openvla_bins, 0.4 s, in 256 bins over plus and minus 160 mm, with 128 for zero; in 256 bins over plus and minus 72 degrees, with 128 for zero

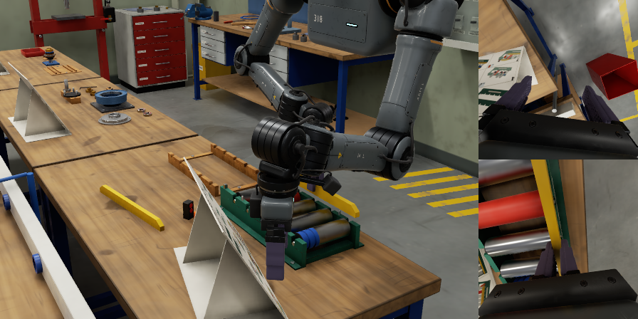R 218 76 1650, 1 93 36, 86 -19 48, 14. L 66 166 979, 1 93 37, -13 36 -92, 94. Base. Camera 789, -1 -93 -36

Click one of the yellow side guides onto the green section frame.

129 129 128 128 128 128 1 128 128 128 128 128 128 255 128 128 128
